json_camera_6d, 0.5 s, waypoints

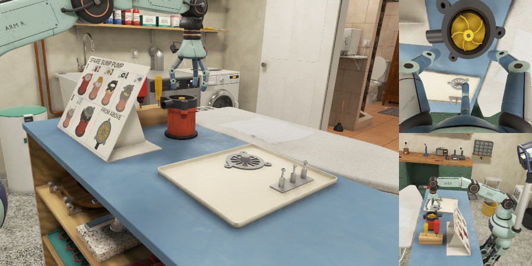R -29 -164 1045, -3 95 31, 95 -7 29, 96, tips 0 -60 147, 47 27 147, -47 27 147. Base. Camera 358, 4 -95 -31
{"arm": {"position": [-0.029, -0.164, 1.045], "rotation": [-0.300, -0.304, 0.904, 0.954, -0.068, 0.293], "gripper": 0.096, "thumb": [0.000, -0.060, 0.147], "index": [0.047, 0.027, 0.147], "middle": [-0.047, 0.027, 0.147]}, "base": [0.000, 0.000, 0.000]}

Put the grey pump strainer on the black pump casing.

{"arm": {"position": [0.049, -0.074, 0.962], "rotation": [-0.108, -0.306, 0.946, 0.994, 0.000, 0.113], "gripper": 0.060, "thumb": [0.000, -0.044, 0.147], "index": [0.028, 0.016, 0.147], "middle": [-0.028, 0.016, 0.147]}, "base": [0.000, 0.000, 0.000]}
